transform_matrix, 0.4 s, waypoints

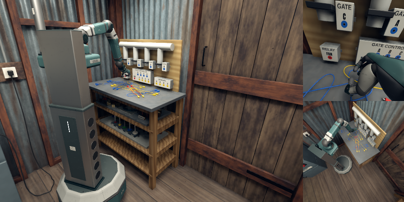R 710 -8 930, 35 43 -83, 76 -65 -2, 12, tips 17 27 107, 17 65 108, 6 43 74. Base. Camera -915 -795 1325, 90 26 -35, 29 -96 1
matrix: 0.548 0.760 0.350 0.710 0.627 -0.650 0.429 -0.008 0.554 -0.015 -0.833 0.930; gripper: 0.012; thumb: 0.017 0.027 0.107; index: 0.017 0.065 0.108; middle: 0.006 0.043 0.074
base: 0.000 0.000 0.000

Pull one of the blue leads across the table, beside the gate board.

matrix: 0.522 0.782 0.341 0.757 0.669 -0.623 0.405 -0.013 0.529 0.017 -0.848 0.890; gripper: 0.009; thumb: 0.017 0.029 0.106; index: 0.017 0.063 0.108
